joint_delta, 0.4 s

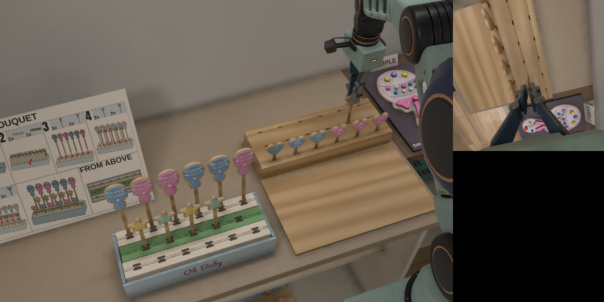R joints 9 50 -7 72 6 58 -107, 626 -144 161, 0 -1 -100, 100 0 0, 8. Torso joints 434. Base. Camera -210 452 1095, 62 -18 -76, -32 -95 -3

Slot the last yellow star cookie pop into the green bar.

R500463501484493552505499 B500500500
